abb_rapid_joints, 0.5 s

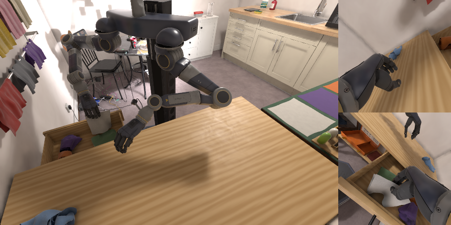R joints 71 81 -118 116 91 -33 -33, 352 -141 814, 2 5 -100, 34 94 6, 0, tips 16 42 122, 20 56 125, 4 57 124, -12 53 122, -28 55 109. L joints 92 57 -119 128 -1 -45 57, 445 202 871, 42 -6 -91, -90 13 -42, 30, tips 15 -24 124, 21 -69 125, 4 -69 125, -13 -70 122, -27 -71 110. Torso joints 529. Base. Camera 668 620 1449, -60 -44 -67, -57 82 -3
T_ROB_R: MoveAbsJ [70.9,81.4,-118.2,116.4,90.8,-32.6,-33.3], vmax, fine, tool0;
T_ROB_R: g_MoveTo 0.3;
T_ROB_R: Set_thumb [15.6,41.6,122.1];
T_ROB_R: Set_index [20.4,56.5,124.6];
T_ROB_R: Set_middle [4.0,57.4,124.2];
T_ROB_R: Set_ring [-12.5,53.5,121.8];
T_ROB_R: Set_little [-27.6,55.2,109.4];
T_ROB_L: MoveAbsJ [91.6,57.3,-119.4,127.9,-0.9,-44.8,57.3], vmax, fine, tool0;
T_ROB_L: g_MoveTo 29.8;
T_ROB_L: Set_thumb [14.8,-24.4,124.4];
T_ROB_L: Set_index [21.1,-69.0,125.2];
T_ROB_L: Set_middle [3.8,-69.4,125.1];
T_ROB_L: Set_ring [-12.9,-70.2,121.9];
T_ROB_L: Set_little [-27.4,-71.4,109.6];
Set_torso [529.1];
Set_base [0.0,0.0,0.0];

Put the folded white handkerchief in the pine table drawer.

T_ROB_R: MoveAbsJ [61.9,79.6,-118.1,112.6,84.5,-30.7,-24.1], vmax, fine, tool0;
T_ROB_R: g_MoveTo 0.1;
T_ROB_R: Set_thumb [16.1,46.0,120.6];
T_ROB_R: Set_index [20.3,52.5,123.3];
T_ROB_R: Set_middle [4.0,56.7,124.0];
T_ROB_R: Set_ring [-12.4,54.0,121.7];
T_ROB_R: Set_little [-27.5,55.2,109.4];
T_ROB_L: MoveAbsJ [91.5,57.5,-119.2,128.1,-0.6,-45.0,57.3], vmax, fine, tool0;
T_ROB_L: g_MoveTo 29.5;
T_ROB_L: Set_thumb [14.9,-24.2,124.4];
T_ROB_L: Set_index [21.1,-69.1,125.2];
T_ROB_L: Set_ring [-12.9,-70.2,121.8];
T_ROB_L: Set_little [-27.3,-70.8,109.6];
Set_torso [527.9];
